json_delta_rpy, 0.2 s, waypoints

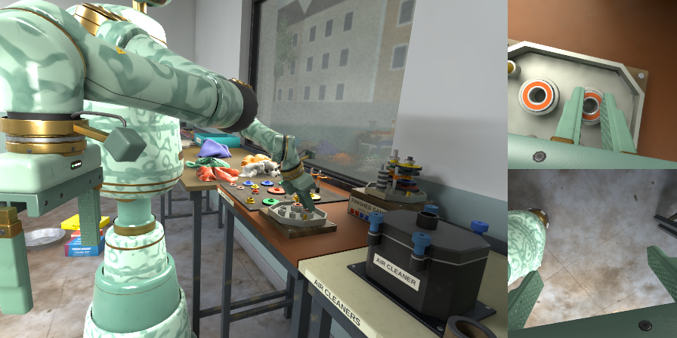R 137 -579 166, 0 0 -100, 0 -100 0, 110. L 541 -54 54, 48 20 -85, 38 -93 0, 18. Base. Camera 322 -858 338, 5 98 -21, 100 -4 6

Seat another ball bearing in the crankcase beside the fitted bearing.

{"right": {"position": {"x": 3.2, "y": -1.0, "z": -0.5}, "rotation": {"roll": 0.0, "pitch": 0.2, "yaw": 0.0}}, "left": {"position": {"x": 0.3, "y": 1.1, "z": -14.6}, "rotation": {"roll": -0.5, "pitch": 1.2, "yaw": 0.1}}, "base": {"forward": 0.2, "left": -0.2, "turn_left": 0.0}}
